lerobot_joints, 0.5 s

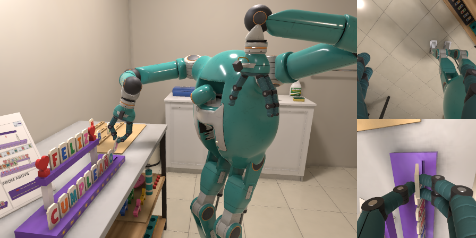R joints 80 43 -66 100 64 -100 -67, 499 -138 123, 23 -23 -94, -70 64 -33, 2, tips 0 -8 145, 12 11 146, -12 11 146. L joints 112 111 -78 131 -61 98 -45, 273 355 325, 0 0 -100, 0 -100 0, 126, tips 0 75 145, 12 -74 147, -12 -74 147. Torso joints 481. Base. Camera 849 827 488, -54 -80 -27, -83 56 0
{"right_j1.pos": 79.9, "right_j2.pos": 42.7, "right_j3.pos": -66.2, "right_j4.pos": 99.9, "right_j5.pos": 64.0, "right_j6.pos": -99.9, "right_j7.pos": -67.0, "right_grip.pos": 1, "right_thumb_x.pos": 0.0, "right_thumb_y.pos": -8.4, "right_thumb_z.pos": 145.2, "right_index_x.pos": 11.5, "right_index_y.pos": 10.5, "right_index_z.pos": 146.4, "right_middle_x.pos": -11.5, "right_middle_y.pos": 10.5, "right_middle_z.pos": 146.4, "left_j1.pos": 111.6, "left_j2.pos": 111.5, "left_j3.pos": -77.6, "left_j4.pos": 130.6, "left_j5.pos": -60.5, "left_j6.pos": 98.3, "left_j7.pos": -45.1, "left_grip.pos": 100, "left_thumb_x.pos": 0.0, "left_thumb_y.pos": 75.1, "left_thumb_z.pos": 145.4, "left_index_x.pos": 11.5, "left_index_y.pos": -74.0, "left_index_z.pos": 146.5, "left_middle_x.pos": -11.5, "left_middle_y.pos": -74.0, "left_middle_z.pos": 146.5, "t1.pos": 481.4, "forward.pos": 0.0, "left.pos": 0.0, "turn_left.pos": 0.0}

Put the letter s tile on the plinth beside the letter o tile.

{"right_j1.pos": 79.1, "right_j2.pos": 42.3, "right_j3.pos": -68.6, "right_j4.pos": 99.0, "right_j5.pos": 62.6, "right_j6.pos": -96.9, "right_j7.pos": -66.7, "right_grip.pos": 0, "right_thumb_x.pos": 0.0, "right_thumb_y.pos": -1.7, "right_thumb_z.pos": 142.6, "right_index_x.pos": 11.5, "right_index_y.pos": 4.1, "right_index_z.pos": 144.1, "right_middle_x.pos": -11.5, "right_middle_y.pos": 4.1, "right_middle_z.pos": 144.0, "left_j1.pos": 111.6, "left_j2.pos": 111.5, "left_j3.pos": -77.6, "left_j4.pos": 130.6, "left_j5.pos": -60.5, "left_j6.pos": 98.3, "left_j7.pos": -45.1, "left_grip.pos": 100, "left_thumb_x.pos": 0.0, "left_thumb_y.pos": 75.1, "left_thumb_z.pos": 145.4, "left_index_x.pos": 11.5, "left_index_y.pos": -74.0, "left_index_z.pos": 146.5, "left_middle_x.pos": -11.5, "left_middle_y.pos": -74.1, "left_middle_z.pos": 146.5, "t1.pos": 481.4, "forward.pos": -0.2, "left.pos": -0.1, "turn_left.pos": 0.0}
